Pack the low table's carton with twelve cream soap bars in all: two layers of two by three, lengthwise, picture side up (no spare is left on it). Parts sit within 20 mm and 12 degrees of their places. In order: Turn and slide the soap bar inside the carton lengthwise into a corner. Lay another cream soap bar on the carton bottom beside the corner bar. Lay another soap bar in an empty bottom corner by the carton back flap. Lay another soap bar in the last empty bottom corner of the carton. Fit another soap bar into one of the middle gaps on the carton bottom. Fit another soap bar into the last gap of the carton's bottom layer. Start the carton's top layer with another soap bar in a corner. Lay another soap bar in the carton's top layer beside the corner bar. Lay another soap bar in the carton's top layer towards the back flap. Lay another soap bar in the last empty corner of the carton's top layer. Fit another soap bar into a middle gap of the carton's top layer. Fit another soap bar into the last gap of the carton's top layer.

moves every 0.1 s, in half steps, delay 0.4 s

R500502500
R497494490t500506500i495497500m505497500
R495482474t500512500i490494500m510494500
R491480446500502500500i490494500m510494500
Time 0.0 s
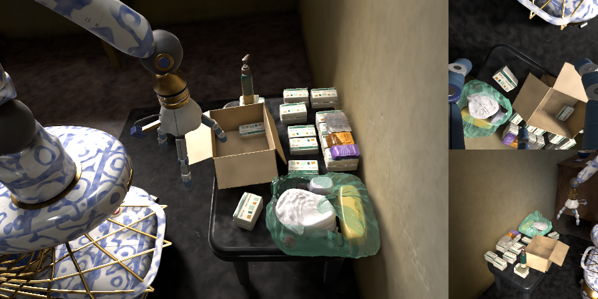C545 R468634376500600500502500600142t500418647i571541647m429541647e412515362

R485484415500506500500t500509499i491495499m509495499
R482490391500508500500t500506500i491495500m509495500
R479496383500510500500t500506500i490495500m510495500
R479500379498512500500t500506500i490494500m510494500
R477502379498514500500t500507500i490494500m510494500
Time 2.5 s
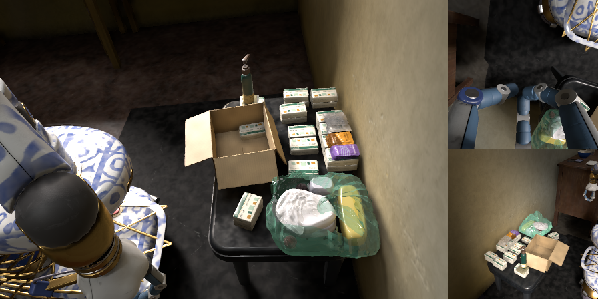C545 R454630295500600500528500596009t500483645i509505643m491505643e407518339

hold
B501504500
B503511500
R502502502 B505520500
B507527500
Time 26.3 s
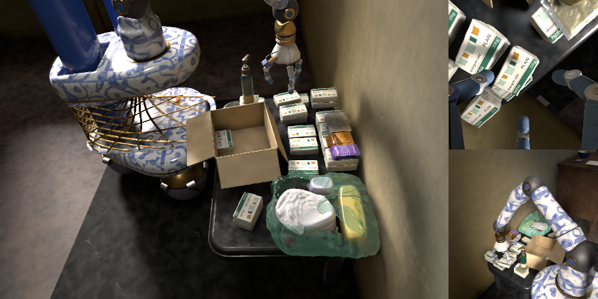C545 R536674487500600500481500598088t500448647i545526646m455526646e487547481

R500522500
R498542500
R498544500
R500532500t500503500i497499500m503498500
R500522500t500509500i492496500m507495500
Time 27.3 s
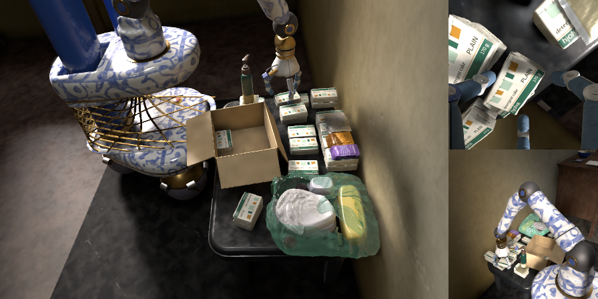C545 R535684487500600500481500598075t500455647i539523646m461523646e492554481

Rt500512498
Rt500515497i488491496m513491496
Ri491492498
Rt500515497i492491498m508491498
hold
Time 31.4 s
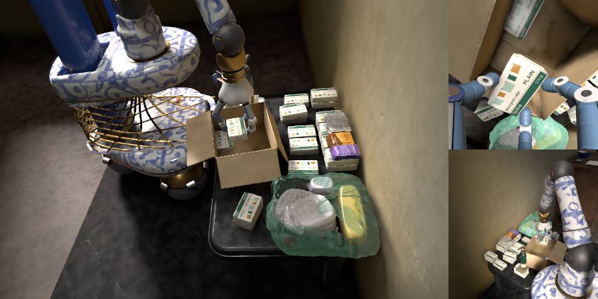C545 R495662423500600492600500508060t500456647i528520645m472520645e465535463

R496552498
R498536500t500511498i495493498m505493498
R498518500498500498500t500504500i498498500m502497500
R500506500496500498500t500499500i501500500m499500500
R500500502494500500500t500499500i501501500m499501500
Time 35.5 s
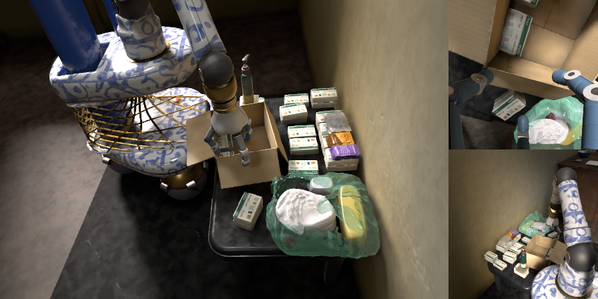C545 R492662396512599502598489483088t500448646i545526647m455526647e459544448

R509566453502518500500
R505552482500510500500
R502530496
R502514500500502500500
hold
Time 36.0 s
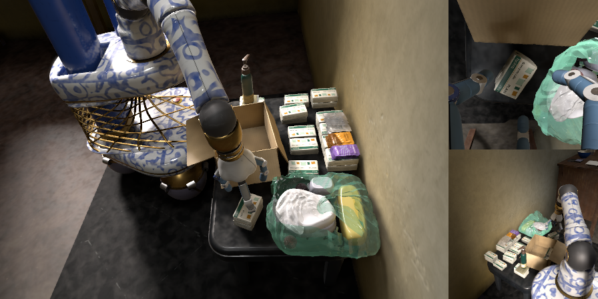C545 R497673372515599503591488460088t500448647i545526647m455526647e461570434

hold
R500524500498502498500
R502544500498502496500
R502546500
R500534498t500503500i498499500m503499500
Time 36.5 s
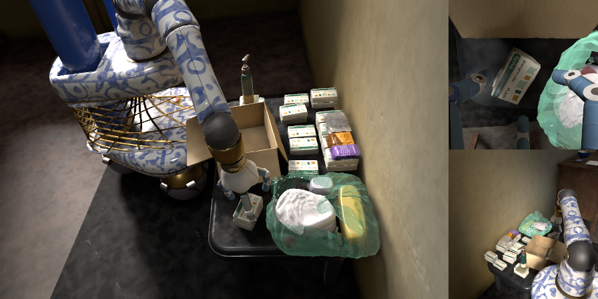C545 R497677371515599503590488458088t500448647i545526647m455526647e462573434

R498522500t500509500i493496500m507496500
R500510500t500512500i490494500m510494500
Rt500512500i490494500m510494500
R500504500t500501500i498498500m503498500
Rt500505499i494495498m506496499
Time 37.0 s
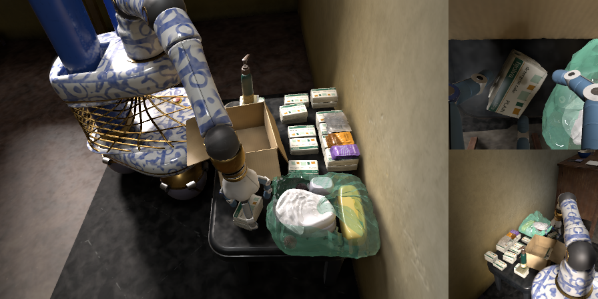C545 R497685371517599502589486457083t500451647i543525647m457525647e462578432

Rt500509498i489492497m511492497
Rt500511498i488492497m512492497
Rt500514497i486491496m514490496
Ri488491497m512491497
Ri490491497
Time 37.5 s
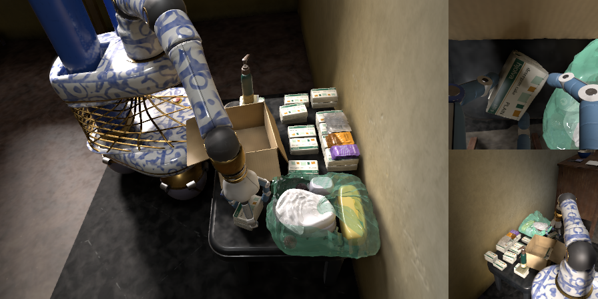C545 R497686371516599502589486457069t500456647i536522646m464522646e462579432

Ri492491498m508491498
hold
R500498500
R500478500
R502450500498500502500
R502414500494500508500
R498392504493504512500i494490497
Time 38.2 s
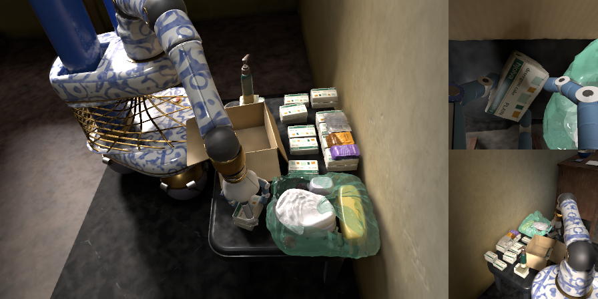C545 R497686371516599502589486457062t500457646i530521646m470521646e462578432

R485400523493520512500
R470424544497540512500
R463454554498562508500i492491497m508491497
R463480556498574506500e528446561
R465496554500580502500e529462554
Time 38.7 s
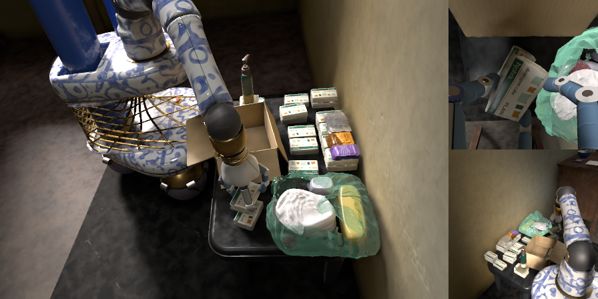C545 R497667371511599497589489455061t500456646i529521646m471521646e464561440

R467500552500580500500e523470547
R471500552502580498500
R479500553502580496500
R487500555502580494500
R495502554502580494500
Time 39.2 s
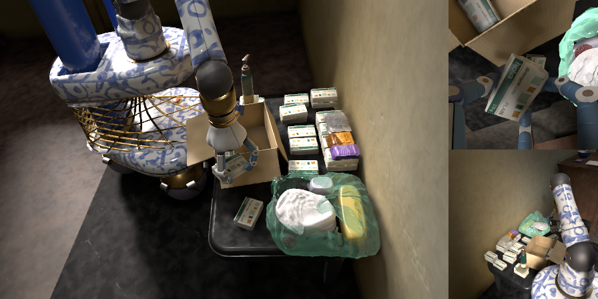C545 R487658385503600492547491412061t500456646i529521645m471521645e469546454

R505502554502580496500
R513502553502580496500
R521502553502580494500
R527500551502580494500
R533500552502580494500
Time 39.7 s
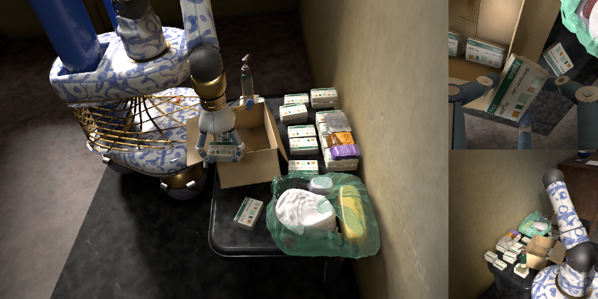C545 R483658400501600491475492404061t500456646i529521645m471521645e474541466

R535502552502578494500
R535502550502572494500
R533502548502566496500
R526500539500550496500
R518502527500532498500
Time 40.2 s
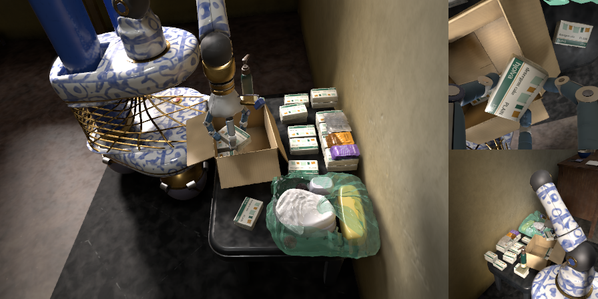C545 R490658414500600492416496446061t500456646i529521645m471521645e483542480

R509502514
R504502504500504500500
hold
hold
R500522496
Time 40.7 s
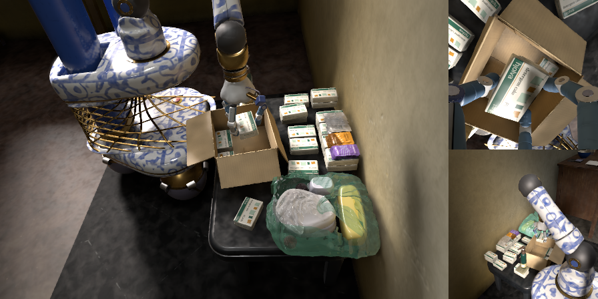C545 R497658424500600492401499490061t500456646i529521645m471521645e487543490

R500544494500502498500e517526483
R502570492e524542473
R504586492e524552465
R504590492498502500500e520552461
R502582494e516548465
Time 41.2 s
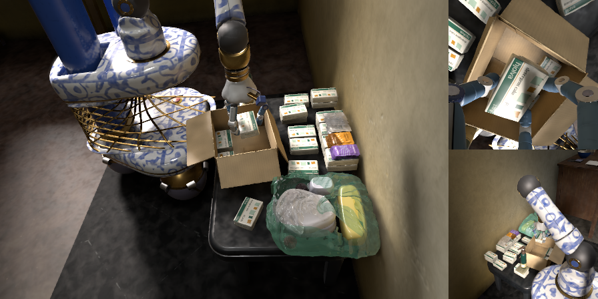C545 R497661423500600492400499490061t500456646i529521645m471521645e489546488

R504568494
R502554498
R502536500
R502526500i493492498m507492498
R500514500498500498500t500510498i497495499m503495499
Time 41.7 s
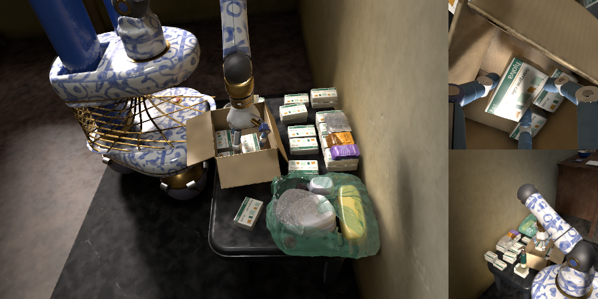C545 R498683421499600491400499492061t500456646i529521645m471521645e494560479

R500504500496500498500t500502500i506499501m494500501
R500500500494500498500t500496500i511503501m488503501
R500500502494500500500t500496500i512503501m487503501
R500500502494500500500t500496500i512503501m488502501
R500502500496498496500t500498500i505501500m495501500
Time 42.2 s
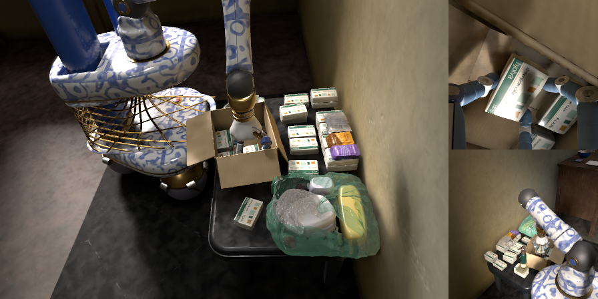C545 R498690421500600490400499492062t500456646i530521645m471521645e495563477

R498500500495496484500i501500500m499500500
R494496500497496474500t500503500i498499500m503499500e425442410
R490492503498496470500t500509500i493496500m508496500e427454420
R490492503500494468500t500502500i498499500m502499500e464482460
R496494500500492466500t500505499i493496499m506497499e491502484
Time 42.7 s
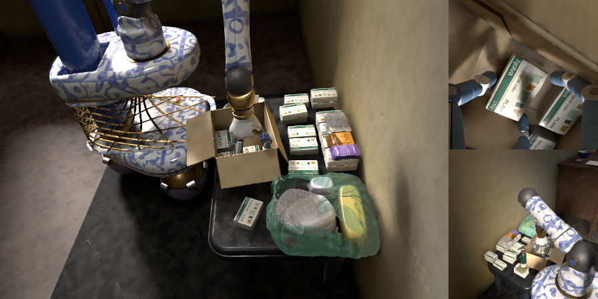C545 R498690421503599485400502491082t500451647i542524647m457524647e492559473

R506496498500494466500t500507499i491495498m509495498
R514498497502494470500t500509499i490494498m510495498
R520500499505496478500t500509499i490494498m510494498
R524502501505498486500t500509498i490494498m510494498
R526502502506498492500t500498501i504502502m497502502
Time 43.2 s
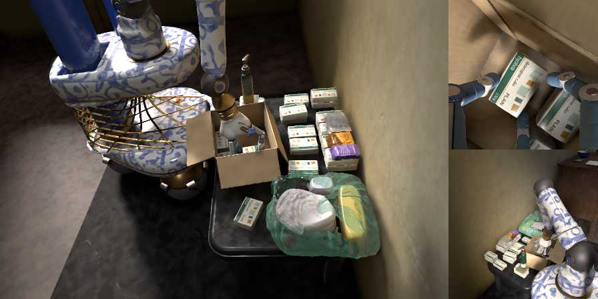C545 R498688422531594485405529486070t500457646i537521646m462521646e483555462

R520502501504498496500i506503502m494503502
R516502499t500494502i508504502
R512504501502500500500i506503501m495502501
Rm496501501
hold
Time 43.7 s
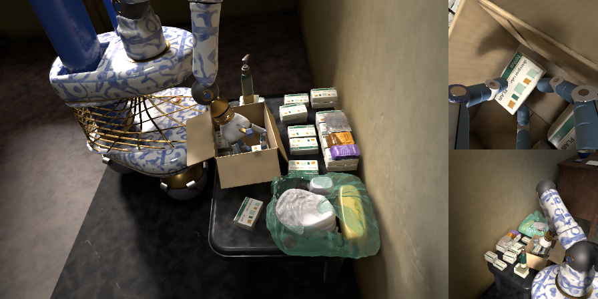C545 R504687422545589490411544485049t500466645i528516645m473516645e481557458

Ri500499500m498500500
Ri498499500
R492490502500500502500m500499500
R480470507500500506500m501499500
R475444511499490518500m502499500
R477422511496472534500e479422557
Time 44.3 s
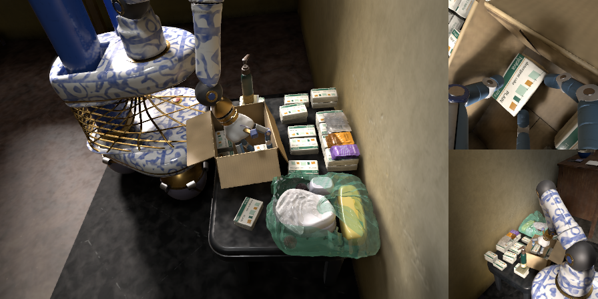C545 R506687422546589491411544486063t500462647i535520647m465520647e481557458

R487412513495460544500t500496500i502501500m499501500e503432592
R519418525493448550500t500491500i507504500m493504500e539468622
R549434543495440552500t500486500i512507500m488507500e562504635
R572458562499434550500t500486500i513507500m488507500
R582484573503432544500
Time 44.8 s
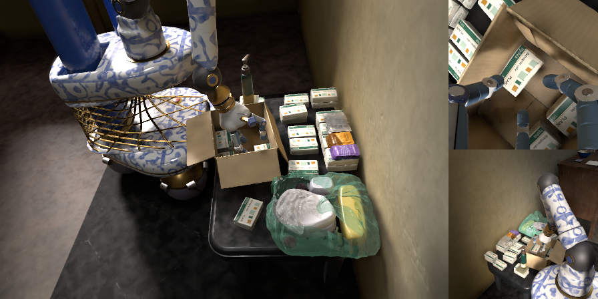C545 R500674425531595494408528473061t500462647i533519647m466519647e478542470

R591498583503426526500
R595504589507420510500
R597508591508420502500
R593522585506426502500
R572548568506436500500
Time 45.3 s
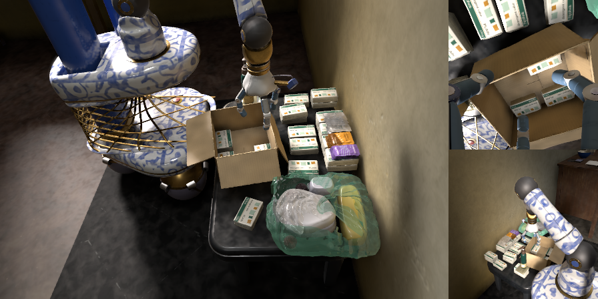C545 R515662439492600498434494425091t500446647i547527647m454526647e491547497

R549570547506446500500
R525566523504462498500
R508548508502478498500
R502526502502492498500
hold
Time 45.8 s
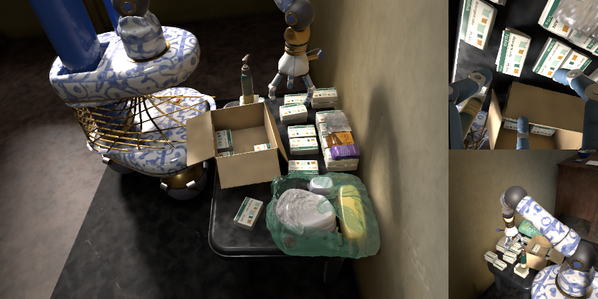C545 R537668460490600498496498400093t500445647i548527647m453527647e497556503

hold
R498504498
R498522498500500500500
R496538498
R498540498
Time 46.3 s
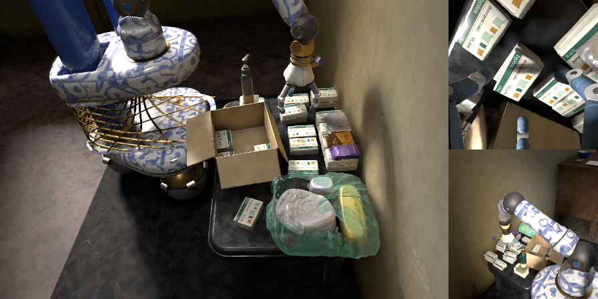C545 R540677462491600498510499401093t500445647i548527647m453527647e499560501

R500530498t500503500i498499500m502499500
R500520500t500509500i493496500m507496500
R500510500t500512500i490495500m510495500
Rt500511500i490494500m510495500
R500502500i490494500m509495500
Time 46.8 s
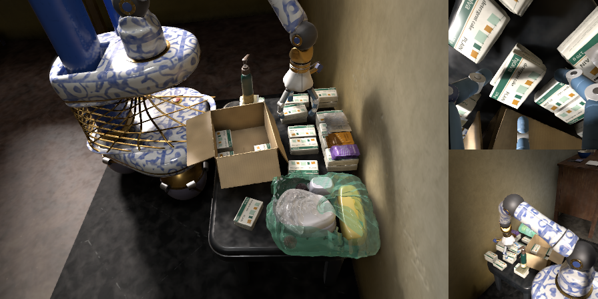C545 R539683462491600498510499401093t500445647i548527647m453527647e500564500

Rt500503499i496497499m504497499
Rt500508498i492495498m508494498
Rt500512497i489492496m512492496
Ri490493497m511492497
Rt500515498i490491498m512490497
